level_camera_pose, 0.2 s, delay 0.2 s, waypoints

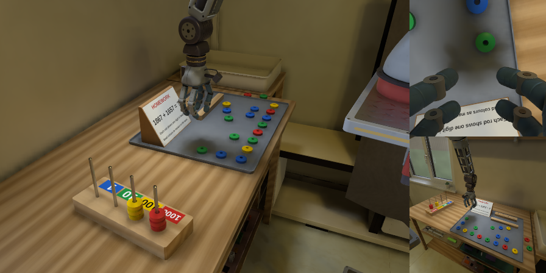R -24 443 962, 0 100 -1, -57 -1 -82, 36, tips 19 -26 147, 18 26 147, -18 26 147, -18 -26 147. Base. Camera 587, 0 49 87, 100 -1 0
R494611491500600499443499418036t500500500i500500500m500500500r500500500 B500500500

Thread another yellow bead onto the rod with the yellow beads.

R503617514500600499439500421036t500499499m500501500 B501500500
